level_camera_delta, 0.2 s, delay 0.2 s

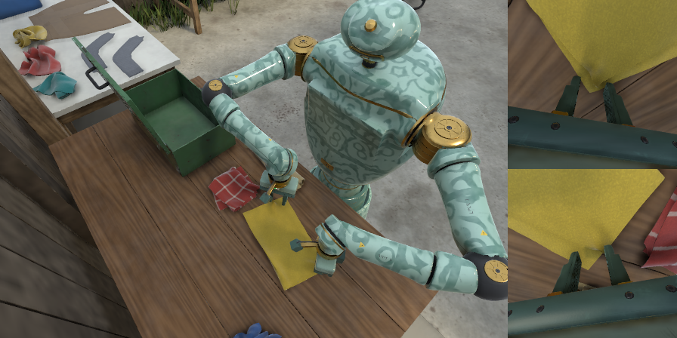R 62 831 479, 0 100 0, -95 0 31, 35. L 179 833 265, 1 100 0, 28 0 96, 35. Base. Camera 863, -2 81 59, 100 2 0

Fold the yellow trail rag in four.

R492460495500518500500 L509462510500482501500 B500500500
